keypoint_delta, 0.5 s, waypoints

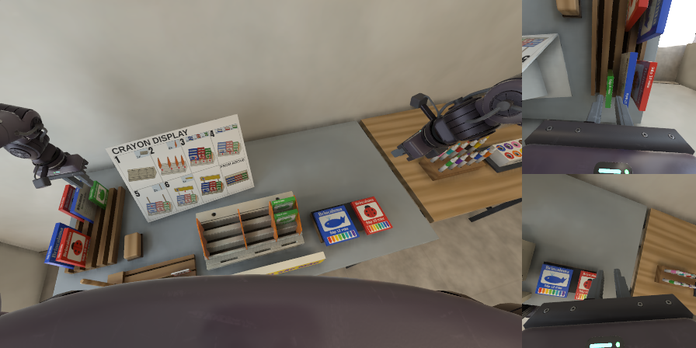R 399 477 385, 0 92 39, 82 -22 52, 18. L -594 621 358, 0 100 0, -97 0 -23, 22. Base. Head 0 57. Camera 768, 0 84 54, 100 0 0

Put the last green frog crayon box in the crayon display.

R500500500 L502549499 B500500500
